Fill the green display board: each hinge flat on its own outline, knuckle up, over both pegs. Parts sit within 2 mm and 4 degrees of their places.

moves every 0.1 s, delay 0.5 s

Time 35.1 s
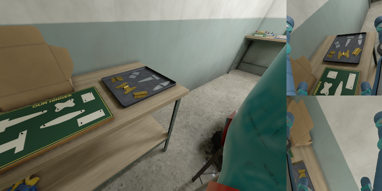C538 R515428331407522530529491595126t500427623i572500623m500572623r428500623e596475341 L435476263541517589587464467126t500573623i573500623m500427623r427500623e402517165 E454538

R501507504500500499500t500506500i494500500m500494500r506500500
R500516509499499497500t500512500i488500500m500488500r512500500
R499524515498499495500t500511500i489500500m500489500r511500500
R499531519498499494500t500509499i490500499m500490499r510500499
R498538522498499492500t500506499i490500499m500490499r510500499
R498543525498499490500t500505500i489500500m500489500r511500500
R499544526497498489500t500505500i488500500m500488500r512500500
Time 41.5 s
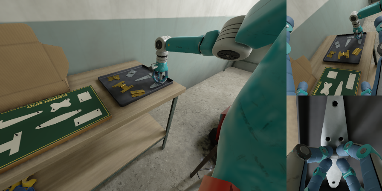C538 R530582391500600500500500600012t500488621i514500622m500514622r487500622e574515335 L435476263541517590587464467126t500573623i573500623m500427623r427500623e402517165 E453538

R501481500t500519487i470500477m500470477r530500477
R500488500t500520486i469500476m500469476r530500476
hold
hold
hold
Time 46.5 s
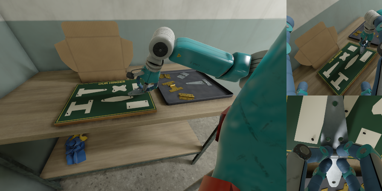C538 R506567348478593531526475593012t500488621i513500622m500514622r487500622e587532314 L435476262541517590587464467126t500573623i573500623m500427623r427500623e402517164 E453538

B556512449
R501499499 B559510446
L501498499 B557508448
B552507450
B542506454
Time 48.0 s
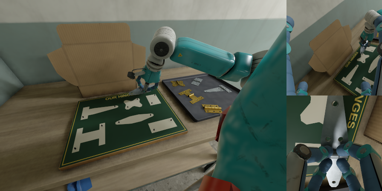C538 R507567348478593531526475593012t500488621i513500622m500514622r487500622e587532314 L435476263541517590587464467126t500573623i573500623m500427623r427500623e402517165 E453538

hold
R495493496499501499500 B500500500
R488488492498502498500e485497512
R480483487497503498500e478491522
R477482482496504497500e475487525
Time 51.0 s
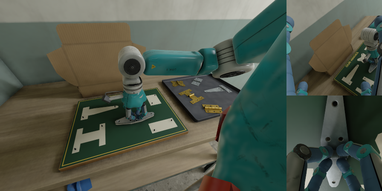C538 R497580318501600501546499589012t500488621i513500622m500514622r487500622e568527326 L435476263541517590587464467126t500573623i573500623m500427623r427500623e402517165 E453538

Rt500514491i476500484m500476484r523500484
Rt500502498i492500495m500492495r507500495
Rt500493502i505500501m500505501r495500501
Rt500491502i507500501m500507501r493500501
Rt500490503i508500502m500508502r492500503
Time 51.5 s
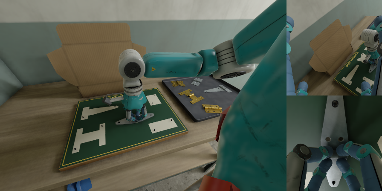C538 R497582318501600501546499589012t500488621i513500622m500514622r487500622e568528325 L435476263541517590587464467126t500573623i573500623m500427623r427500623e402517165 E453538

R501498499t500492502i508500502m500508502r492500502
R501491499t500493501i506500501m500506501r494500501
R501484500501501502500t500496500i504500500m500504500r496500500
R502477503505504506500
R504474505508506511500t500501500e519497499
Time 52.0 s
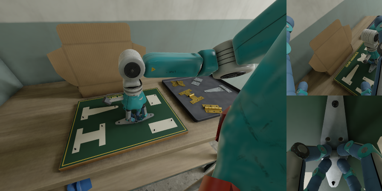C538 R497582318501600501546499589023t500482622i518500622m500518622r483500622e568528325 L435476263541517590587464467126t500573623i573500623m500427623r427500623e402517165 E453538

R506476509509507513500t500501500
R508480513510508513500
R510485519511508513500
R513489523511509513500
R516493526510511511500
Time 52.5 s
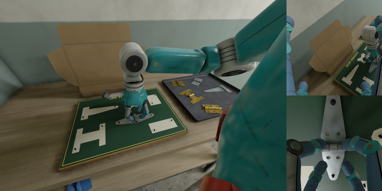C538 R498573319492599508550497587037t500475623i525500623m500525623r476500623e573526326 L435476263541517590587464467126t500573623i573500623m500427623r427500623e402517165 E453538

R519496530509514510500
R524498533506516507500
R528498534502518504500e525492491
R531499532500519503500
R534500529499519502500
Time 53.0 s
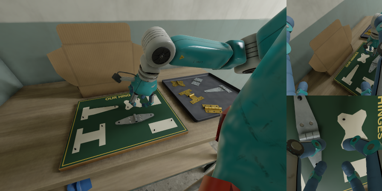C538 R503566330473592529565495576036t500475623i525500623m500525623r475500623e589522324 L435476263541517590587464467126t500573623i573500623m500427623r427500623e402517165 E453538

R536499526499519502500
R537499523499519502500
R539499520499519503500
R540499518499518503500
R542499514499518502500e522492484
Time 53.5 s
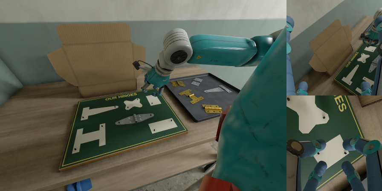C538 R517566347476588541584498554036t500475623i525500623m500525623r475500623e603517320 L435476263541517590587464467126t500573623i573500623m500427623r427500623e402517165 E453538

R544499511498519501500
R543500508495518501500
R540501505491515500500
R536503502487513499500
R531506501485511499500
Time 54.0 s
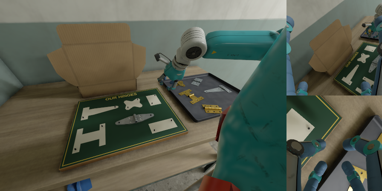C538 R537566359487588546598504522036t500475623i525500623m500525623r475500623e615511314 L435476263541517590587464467126t500573623i573500623m500427623r427500623e402517165 E453538

R525509500484510500500
R521513500483508501500
R516518500483507501500
R510520501485506501500
R505519500489505500500
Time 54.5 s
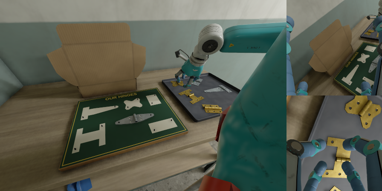C538 R559567362499594533600504492036t500475623i525500623m500525623r475500623e623505309 L435476263541517590587464467126t500573623i573500623m500427623r427500623e402517165 E453538

R502515499493503500500
R501507499
hold
R500499500
hold
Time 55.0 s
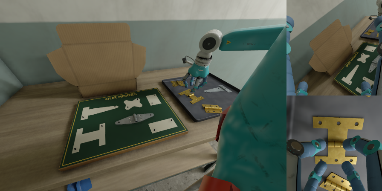C538 R568576361500600504597501477036t500475623i525500623m500525623r475500623e620506312 L435476263541517590587464467126t500573623i573500623m500427623r427500623e402517165 E453538

hold
hold
R504505500500501500500
R507511501
R506512500
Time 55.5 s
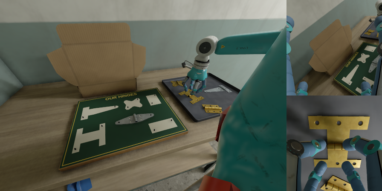C538 R568579361500600500597500475036t500475623i525500623m500525623r475500623e619508312 L435476263541517590587464467126t500573623i573500623m500427623r427500623e402517165 E453538

R502509500
R500507500
R500505500
hold
R501500499
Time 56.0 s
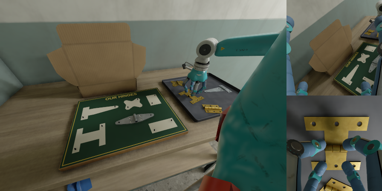C538 R570583361500600500597500474036t500475623i525500623m500525623r475500623e618509311 L435476263541517590587464467126t500573623i573500623m500427623r427500623e402517165 E453538

Rt500505500i496500500m500496500r505500500
Rt500513500i488500500m500488500r512500500
Ri488500500m500488500r512500500
Rt500506498i491500497m500491497r509500497
Rt500514491i479500487m500479487r522500487
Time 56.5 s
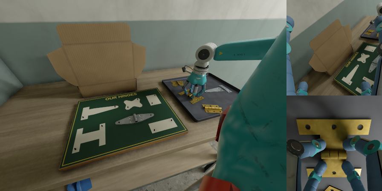C538 R570586361500600500597500475036t500475623i525500623m500525623r475500623e618510311 L435476263541517590587464467126t500573623i573500623m500427623r427500623e402517165 E453538

Rt500522484i471500478m500470478r531500477
Rt500519488i474500482m500474482r527500481
R500497500t500518488i472500480m500472480r528500479e500503497
R500493500i471500479m500472479r529500478e501500498
R500487500t500519487i471500478m500471478r530500477
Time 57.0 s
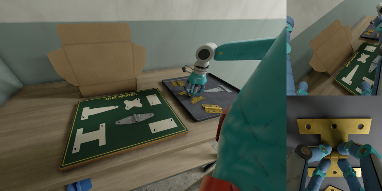C538 R570586361500600500597500475016t500486623i514500623m500515623r485500623e618510311 L435476263541517590587464467126t500573623i573500623m500427623r427500623e402517165 E453538

R500483500t500520486i470500476m500470476r531500475
R501482500t500521485i469500475m500469475r532500474
R501483500
R500488500
hold
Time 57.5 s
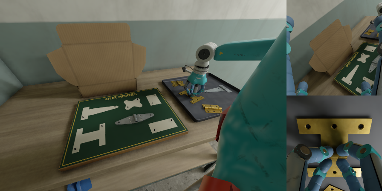C538 R570584361500600500597500475011t500489621i514500622m500514622r486500622e618510311 L435476263541517590587464467126t500573623i573500623m500427623r427500623e402517165 E453538

hold
hold
R499490499503499500500
R497481498506498500500
R492478496511497499500
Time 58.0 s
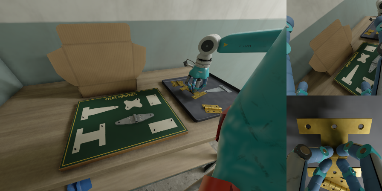C538 R570577361500600500597500475011t500489621i514500622m500514622r486500622e620506312 L435476263541517590587464467126t500573623i573500623m500427623r427500623e402517165 E453538

R486481494516496499500
R480485492518494500500e505504490
R475489491518493501500
R470492489517493501500
R465493488516491502500
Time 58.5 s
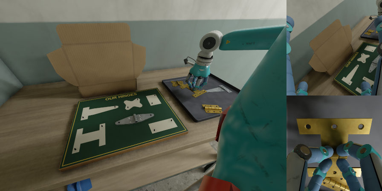C538 R569573361501600506597501477011t500489621i514500622m500514622r486500622e622503311 L435476263541517590587464467126t500573623i573500623m500427623r427500623e402517165 E453538

R459494486512488503500
R453495483507486503500
R451497480503484502500
R451498479501483501500
R452498477500482501500
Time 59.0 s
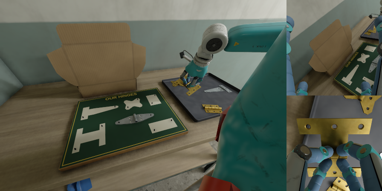C538 R556566357497592538599507490011t500489621i514500622m500514622r486500622e622508307 L435476263541517590587464467126t500573623i573500623m500427623r427500623e402517165 E453538

R452499475499482501500
R453499473499482501500
R454498473500482500500
R455498472500482500500e465517507
R455498471500482500500e464517506
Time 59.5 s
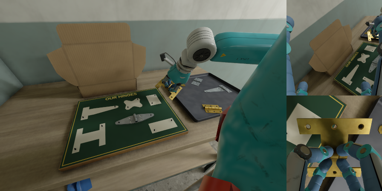C538 R530565347482588544598511519011t500489621i514500622m500514622r486500622e610518313 L435476263541517590587464468126t500573623i573500623m500427623r427500623e402517165 E453538

R455498469500482501500e462515506
R456498469500482500500e461512506
R457498468499482500500e459510504
R457499468499483499500e456509502
R458500468498485496500
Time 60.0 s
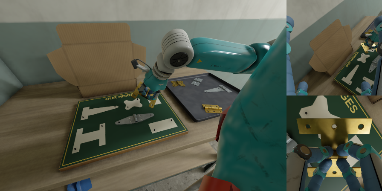C538 R504566332468588534586511550011t500489621i514500622m500514622r486500622e591527318 L435476263540517590587464468126t500573623i573500623m500427623r427500623e402517165 E453538

R459501470496486493500
R464503474495488489500
R471504478494491486500
R476505481494493484500e449488502
R479506483494494483500e451485501
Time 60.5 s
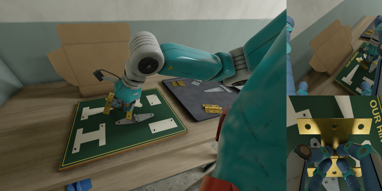C538 R480566315460589522565511575011t500489621i514500622m500514622r486500622e567532320 L435476263541517590587464468126t500573623i573500623m500427623r427500623e402517165 E453538

R482510487495494483500
R486513490495495485500
R492514494497497490500
R497512497498498494500
R500507499
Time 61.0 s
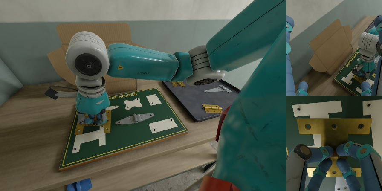C538 R463569302481598506552505585011t500489621i514500622m500514622r486500622e539528321 L435476263540517590587464468126t500573623i573500623m500427623r427500623e402517165 E453538

R500501499
hold
hold
R501502499
R502506499501500500500
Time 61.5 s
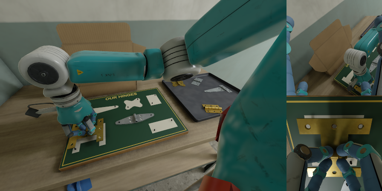C538 R459576298502600499547500588011t500489621i514500622m500514622r486500622e528526317 L435476263541517590587464467126t500573623i573500623m500427623r427500623e402517165 E453538

R502506499
R501504500
R500504500
R501504499
R501504499
